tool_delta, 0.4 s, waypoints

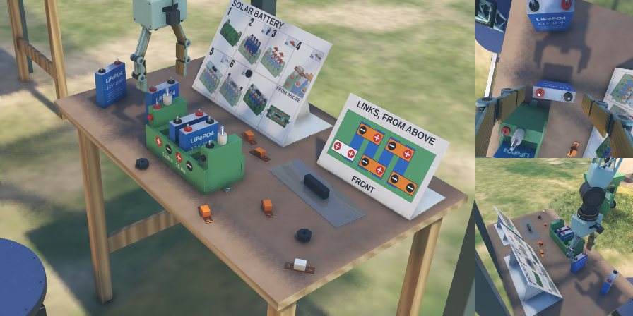R -179 848 1681, 0 100 0, 69 0 72, 126. Base. Camera 1787, 2 55 84, 100 -3 0

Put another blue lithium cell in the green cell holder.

R500500536499499501500 B500499500
